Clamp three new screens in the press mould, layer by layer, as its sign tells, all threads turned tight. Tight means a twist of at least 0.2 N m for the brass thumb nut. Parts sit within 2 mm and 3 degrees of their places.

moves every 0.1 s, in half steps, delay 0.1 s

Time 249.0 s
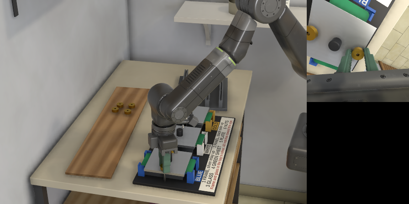C528 R506720568500600500518500402026e570595578

R503498500500610500500
R502500499500610500500
R502500499500610500500
R502498499500610500500
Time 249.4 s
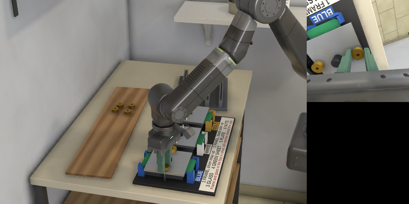C528 R506720568500600500439500421026e570595578

R502498499500610500500
R502498499500610500500
R502498499500610500500
R502500499500610500500
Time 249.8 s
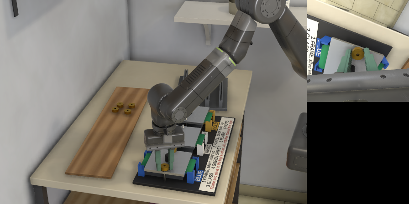C528 R506720568500600501400500491026e570595578

R502500499500610500500
R502498499498610501500
R502498499498604501510
R502498499500566500508
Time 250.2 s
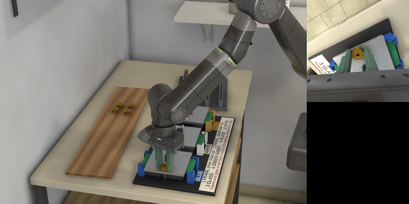C528 R506720568500600500426500567026e570595578

R502498499500524500500
hold
hold
R503498503
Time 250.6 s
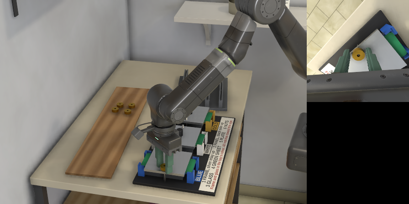C528 R506720567501600500441500581034e570596578

hold
hold
hold
R503498500498454501500
R503498500498408501500
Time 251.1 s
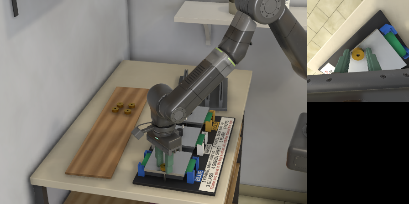C528 R506720568501600500441500580034e570596578

R501498502500392500500
R501498502500390500500
R501498502500388500500
R503498500500390500500
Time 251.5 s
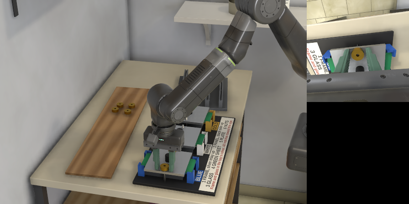C528 R506720568500600500402500518034e570595578

R503498500500390500500
R503498500500390500500
R501498502500390500500
R501498502500390500500
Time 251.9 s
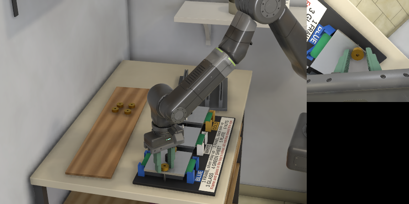C528 R506720568500600500421500439034e570595578

R501498502500390500500
R503498500500390500500
R503498500500388500500
R503498500500388500500
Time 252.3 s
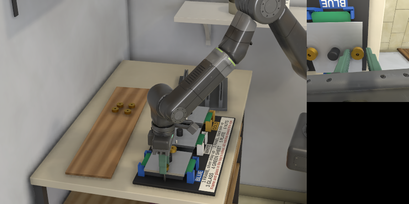C528 R506720568500600500491500400034e570595578

R501498502500390500500
R501498502500390500500
R503500500500390500500
R503498500500390500500
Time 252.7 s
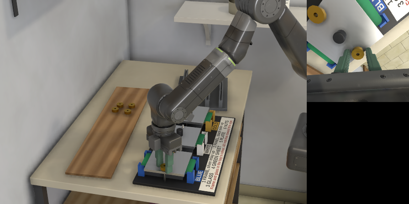C528 R506720568500600500569500427034e570595578

R503498500500390500500
R501498502500390500500
R503498503500390500500
R503498503500390500500
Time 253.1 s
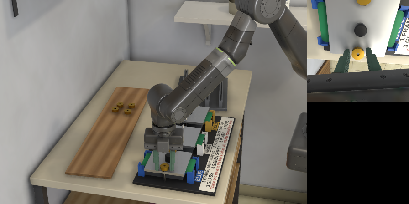C528 R506720568500600500600500502034e570596578

R503498500500390500500
R503498500500390500500
R503498500498390501500
R501498502498390501500
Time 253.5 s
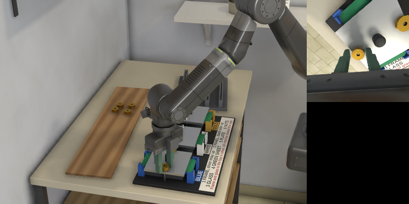C528 R506720568500600500566499575034e570596578

R501498502500390500500
R503498500500396500466
R503498500500436500500
R503498500500478500500
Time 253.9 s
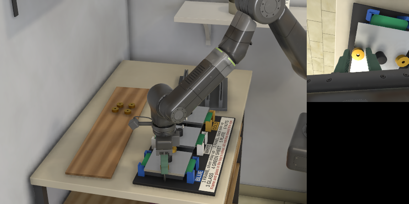C528 R506720568500600500491500600034e570595578

hold
hold
hold
hold
R503498500500542500500
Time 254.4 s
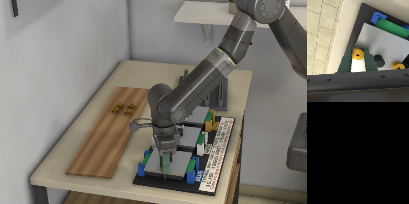C528 R506720568500600500481500598024e570595578

R503498500500584500500
R503498500500600500500
R503498500500600500500
R503498500500600500500
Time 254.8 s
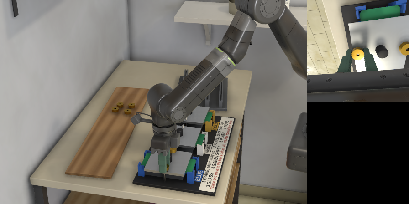C528 R506720568500600500538500592024e570595578

R502498499500600500500
R502498499500600500500
R502498499500600500500
R502498499500600500500
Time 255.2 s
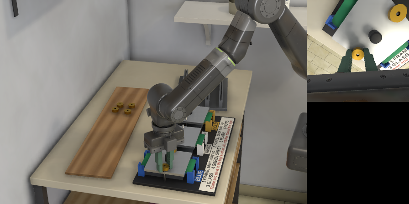C528 R506720568500600500591500542024e570595578

R502498499500600500500
R502498499500600500500
R502498499500602500500
R502498499500602500500
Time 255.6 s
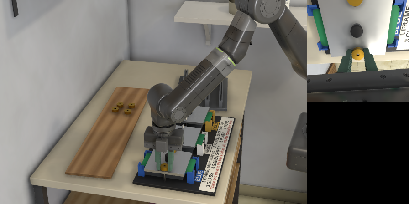C528 R506720568500600500595500469024e570595578

R502498499500600500500
R502498499498600501500
R502498499498602501500
R503498500500602500500
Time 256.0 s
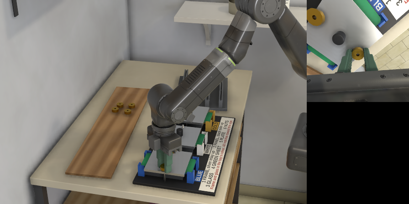C528 R506720568500600500549500413024e570595578

R503498500500596500500
R503498500498564501500
hold
hold
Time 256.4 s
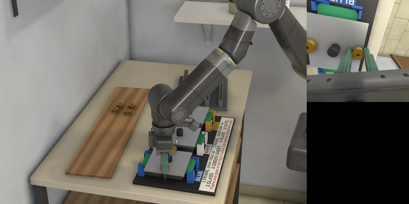C528 R506720568500600500498500400025e570595578

hold
R502498499500504500510
R502498499500504500508
hold
hold
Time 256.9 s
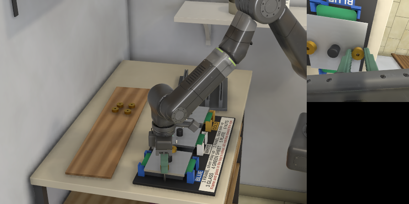C528 R506720568500600500497500400033e570595578

hold
R503498503
R503498503500480500500
R501498502500444500500
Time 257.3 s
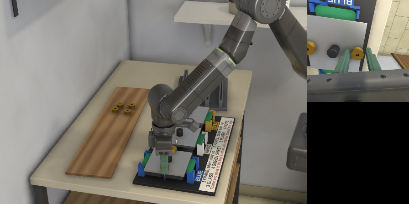C528 R506720568500600500498500400033e570595578

R503498500500418500500
R503498500500410500500
R503498500500410500500
R501498502500410500500
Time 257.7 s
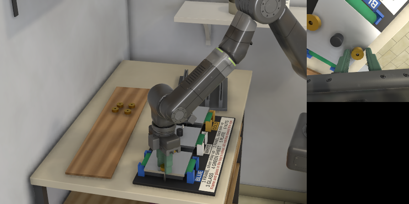C528 R506720568500600500555500416033e570595578

R501498502500410500500
R501498502500410500500
R503498500500410500500
R503498500500412500500
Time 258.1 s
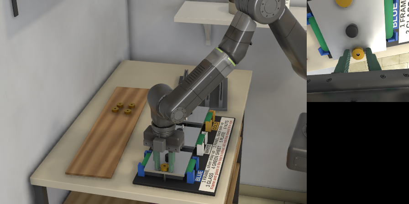C528 R506720568500600500595500470033e570596578

R503490500500428500504
R501476502500456500500
R505462509498472501500
R508458522498472501500
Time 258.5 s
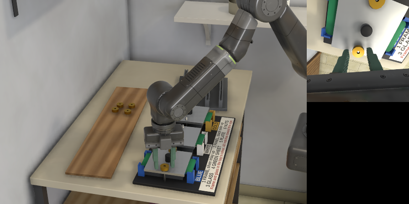C528 R506717568500600500599500515037e571594579

R514466541500468500500
R518482561502468499500
R521492571500466500500
R522496576500466500500
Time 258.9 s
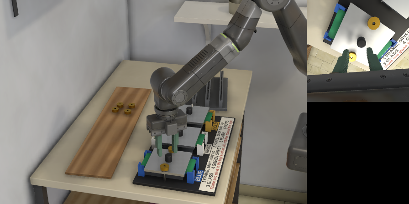C528 R509712578500600500592500538037e575589584

R520502567500466500500
R517510554500466500500
R511520535501470502500
R506532516501476502500
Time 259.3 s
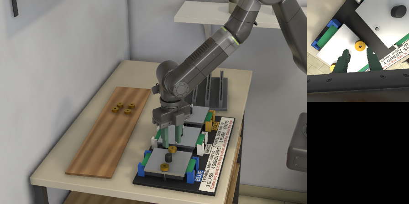C528 R512713591500600499580500561037e576587591

R504534505500482500500
R503526500
R503514500500500500462
R503506500
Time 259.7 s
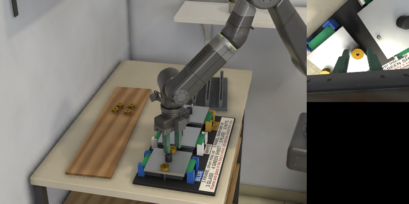C528 R512720592500600500573500568037e572590591

hold
hold
hold
hold
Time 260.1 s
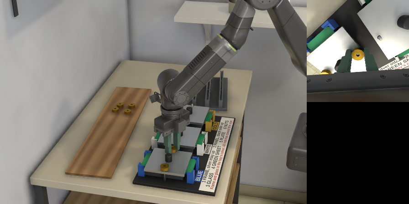C528 R512720592500600500573500568025e571590591

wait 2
R501498502500544500500
R501498502500588500500
R503498500500604500500
R503498500500606500500
